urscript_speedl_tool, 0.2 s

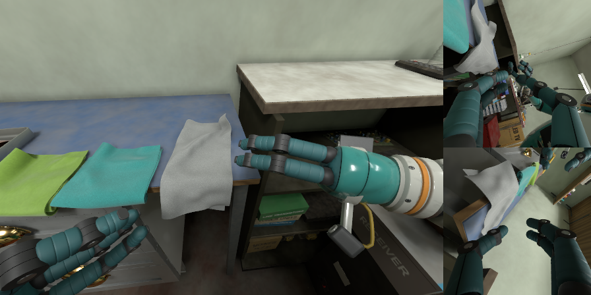R 45 159 168, -89 16 42, -37 -78 -50, 30, tips 0 -24 145, 12 23 147, -12 23 146. L -104 168 72, 77 -10 63, 12 -94 -31, 30, tips 0 24 145, 12 -23 146, -12 -23 147. Base. Head -6 40. Camera 1053, 0 64 77, 100 0 0

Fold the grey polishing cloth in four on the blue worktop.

speedl(in_tool([0.061, -0.033, -0.055, -0.40, -0.28, 0.02]), a=5) # right
rq_move(195) # right
set_thumb([0.000, 0.000, 0.000]) # right
set_index([0.000, 0.000, 0.000]) # right
set_middle([0.000, 0.000, 0.000]) # right
speedl(in_tool([-0.031, -0.084, -0.038, -0.18, 0.53, 0.06]), a=5) # left
rq_move(195) # left
set_thumb([0.000, 0.000, 0.000]) # left
set_index([0.000, 0.000, 0.000]) # left
set_middle([0.000, 0.000, 0.000]) # left
set_base([0.000, 0.000, 0.00])
set_head([0.00, 0.00])
